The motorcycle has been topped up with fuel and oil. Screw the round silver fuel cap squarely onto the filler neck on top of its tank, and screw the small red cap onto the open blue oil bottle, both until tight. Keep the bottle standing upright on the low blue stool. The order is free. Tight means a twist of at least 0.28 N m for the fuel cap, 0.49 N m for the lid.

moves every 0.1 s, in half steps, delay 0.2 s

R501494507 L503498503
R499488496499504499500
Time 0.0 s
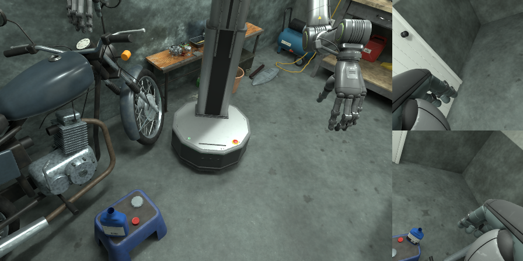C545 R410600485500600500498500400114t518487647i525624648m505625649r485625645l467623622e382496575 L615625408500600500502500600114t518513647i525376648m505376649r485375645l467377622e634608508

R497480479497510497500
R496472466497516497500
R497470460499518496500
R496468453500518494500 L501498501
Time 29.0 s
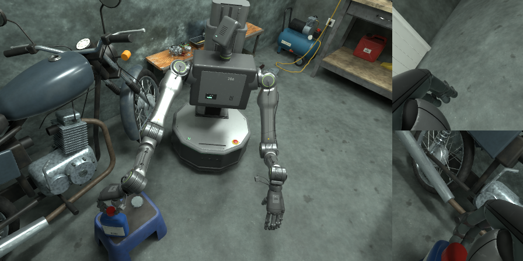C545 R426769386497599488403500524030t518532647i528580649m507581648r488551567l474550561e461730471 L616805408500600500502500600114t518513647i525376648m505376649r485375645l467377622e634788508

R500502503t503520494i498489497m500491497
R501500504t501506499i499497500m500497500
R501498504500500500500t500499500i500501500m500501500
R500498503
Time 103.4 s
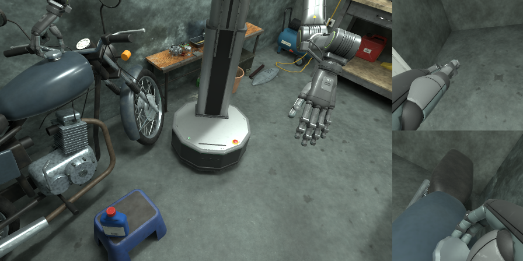C545 R348652512511599487423500437061t517516648i528595649m507595649r488551567l474549561e388556606 L589630407478596515516488598035t566376588i532329615m506318622r479328616l453353601e625605501

R504504502504530496500
R503504503505546493500
R503504503506558492500t504534493
R503504503506566492500
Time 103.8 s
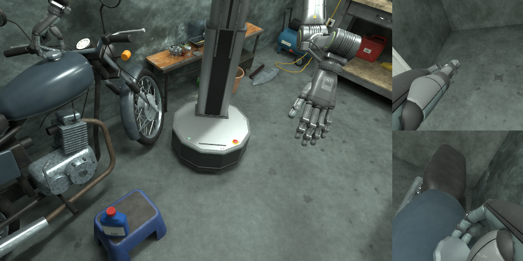C545 R348652512511599487413503451061t516516648i528595649m508595649r488551567l474549561e388558604 L589630407478596515516488598035t566376588i532329615m506318622r479328616l453353601e625605501

R503504503509568492500
R504504502509568492500
R504504502508568491500
R504504502508568491500
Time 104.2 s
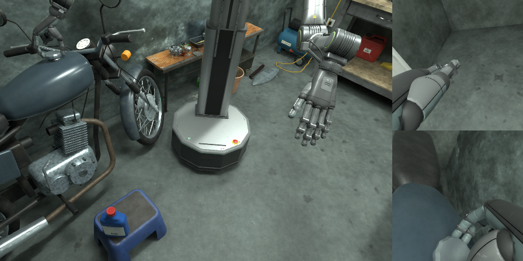C545 R348652512511599487402509485061t518516648i528595649m508595649r488551567l474549561e389563599 L589630407478596515516488598035t566376588i532329615m506318622r479328616l453353601e625605501

R503504503508568491500
R503504503509568492500
R504504502509568492500
R504504502508568491500
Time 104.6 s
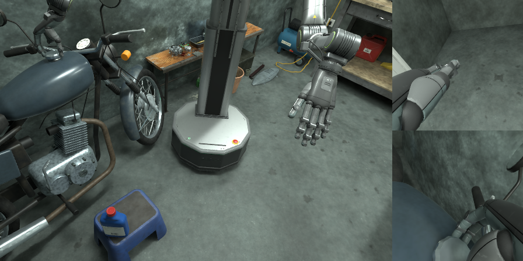C545 R348652512511599487405514527061t518516648i528595649m508595649r488551567l474549561e390569590 L589630407478596515516488598035t566376588i532329615m506318622r479328616l453353601e625605501

R504504502508568491500
R504504502508566491500
R504504502508566491500
R504504502506558492500
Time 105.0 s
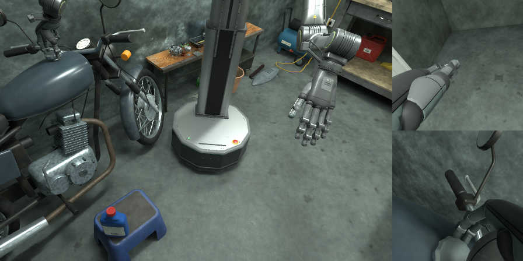C545 R348653512510599487426516565061t517516648i528595649m508595649r488551567l474549561e391574579 L589630407478596515516488598035t566376588i532329615m506318622r479328616l453353601e625605502

R504504502505546493500
R504504502504528496500
Rt506534493i497483497m500482495
hold
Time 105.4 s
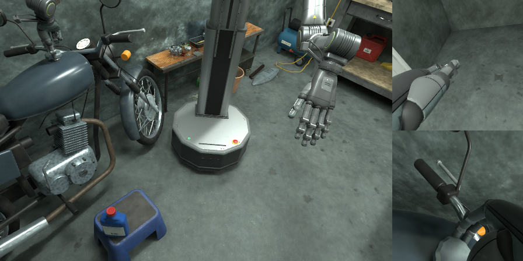C545 R347653512510599487451516586061t515516648i529595649m508596649r488551567l474549561e392576570 L589630407478596515516488598035t566376588i532329615m506318622r479328616l453353601e625605502

Rt508534493
hold
hold
R504502502499506499500
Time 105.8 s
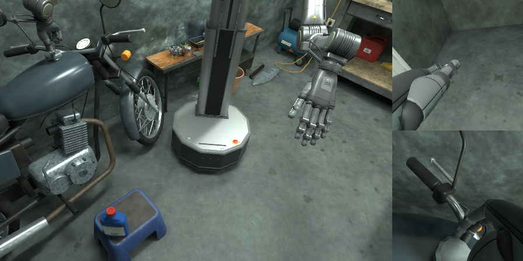C545 R347653512510599488454516587061t516516648i528595649m509595649r488551567l474549561e393576569 L589630407478596515516488598035t566376588i532329615m506318622r479328616l453353601e625605502

R504504502500510497500
R504504502501514499500
R504502502503516497500t508535493
R504502502501516499500
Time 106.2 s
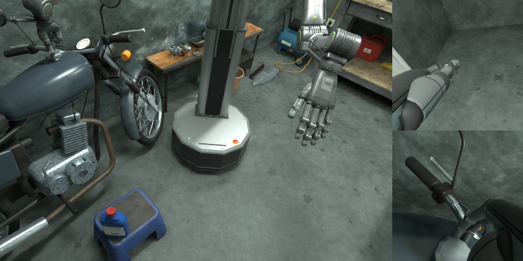C545 R347653512511599487457516589061t516516648i528594649m509595649r488551567l474549561e393576568 L589630407478596515516488598035t566376588i532329615m506318622r479328616l453353601e625605502

R504502502500514497500
hold
hold
Rt510535493
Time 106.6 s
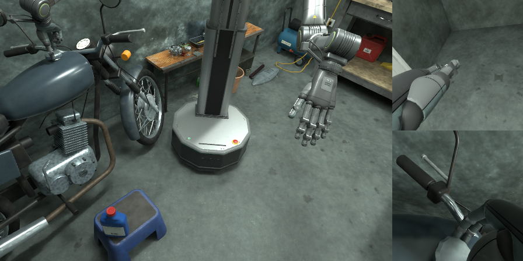C545 R347653512511599487463516592061t516516648i528595649m509596649r488551567l474549561e393576567 L589630407478596515516488598035t566376588i532329615m506318622r479328616l453353601e625605502

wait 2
R504504502501508499500
R504502502501512499500
R504502502501514499500
R504502502501514499500t512535493m498482496
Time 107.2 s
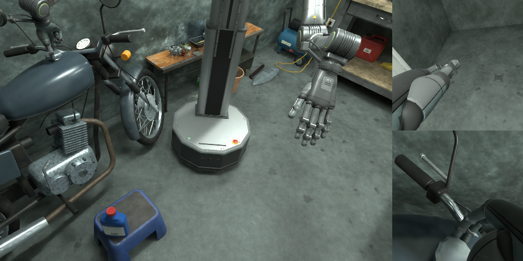C545 R347653512511599487465516592061t515516648i528595649m509596649r488551567l474549561e393576566 L589630407478596515516488598035t566376588i532329615m506318622r479328616l453353601e625605502

R504502502500512497500
Rt514535493
hold
Rt515535493
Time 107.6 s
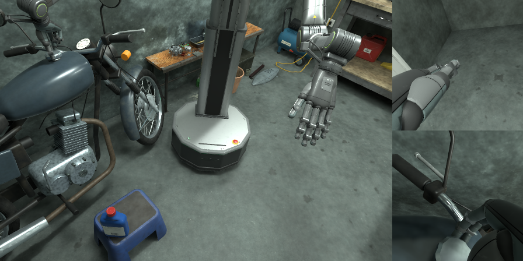C545 R348653512511599487470516594061t514516648i529594649m508596649r488551567l474549561e393576565 L589630407478596515516488598035t566376588i532329615m506318622r479328616l453353601e625605502

hold
Rt512527495i497487498m499486497
R503502503500504500500t504509500i499496500m500495500
R503502503500502500500t500499500i500501500m500501500
R501500501
R501498501500500500500i500501500m500501500
Rt501500500i500501500m500501500
R503492503t500498500i500503500m500503500
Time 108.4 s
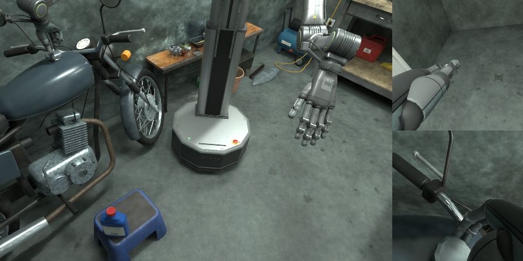C545 R348653512511599487470516594065t514514648i529596649m508597649r488551567l474549561e393576565 L589630407478596515516488598035t566376588i532329615m506318622r479328616l453353601e625605502

R501476504t501493500i500506500m500507500r500499502l500499502
R498456507500498500500t503492500i500507500m500508500r500496504l500499504
R502438506499490501500t503495500i500504500m500504500r500498507l501497505
R510428505497480503500t502499500m499500500r500499505l501498506
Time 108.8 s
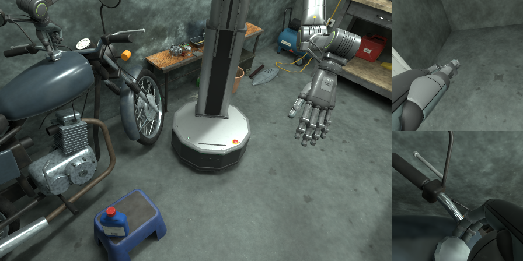C545 R347651512511599487470515594074t515509648i529601649m508602649r488550568l474549562e392574566 L589630407478596515516488598035t566376588i532329615m506318622r479328616l453353601e625605502

R520414498496468504500t501501500r500500503l500500504
R527406497496458504500r500500502l500501503
R529418496496460504500r500500502l500500502
R524440497497470503500r500500502
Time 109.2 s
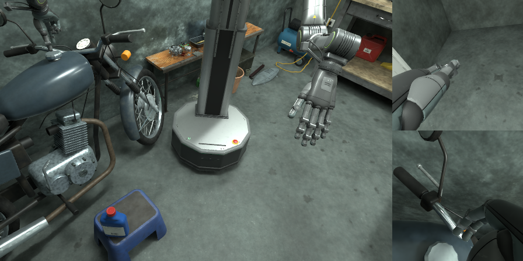C545 R349638512510599487456516589079t517507648i529604649m507604649r488548575l474547568e386563574 L589630407478596516516488598035t566376588i532329615m506318622r479328616l453353601e625605502

R514466498499482501500r500500503l501500501
Rl501500501
hold
hold
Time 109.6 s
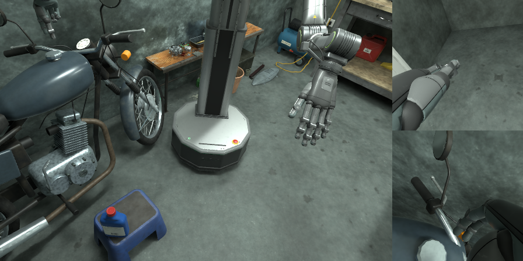C545 R353628511510599487441516579079t517507648i529604649m507604649r488548578l475547570e384555578 L590630407478596516516488598035t566376588i532329615m506318622r479328616l453353601e625605502

hold
hold
hold
R503496503
R504496504
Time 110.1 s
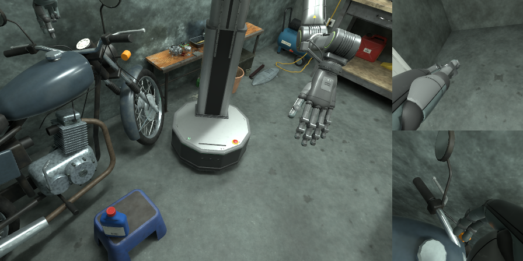C545 R353628511510599487441516579079t517507648i529604649m507604649r488548578l475547571e383555578 L589630407478596515516488598035t566376588i532329615m506318622r479328616l453353601e625605502

hold
hold
R503496503
hold
hold
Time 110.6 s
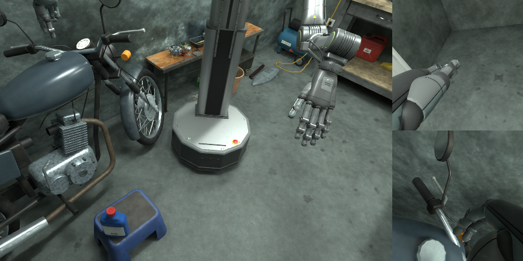C545 R353628511510599487441516579079t517507648i529604649m507604649r488548578l475547571e383554579 L589630407478596515516488598035t566376588i532329615m506318622r479328616l453353601e625605502

hold
hold
hold
hold
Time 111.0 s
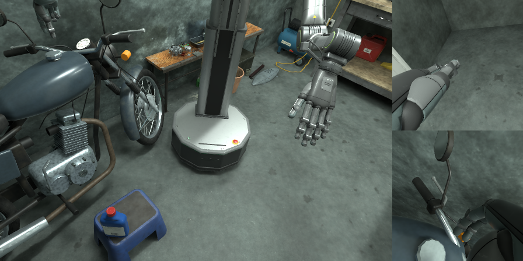C545 R353627511510599487441516579079t517507648i529604649m507604649r488548578l475547571e383554579 L589630407478596515516488598035t566376588i532329615m506318622r479328616l453353601e625605502

hold
hold
hold
hold
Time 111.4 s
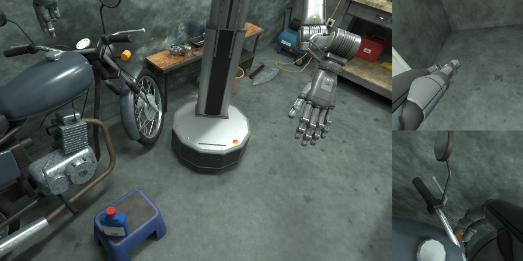C545 R353627511510599487441516579079t517507648i529604649m507604649r488548578l475547571e383554579 L589630407478596515516488598035t566376588i532329615m506318622r479328616l453353601e625605502

done
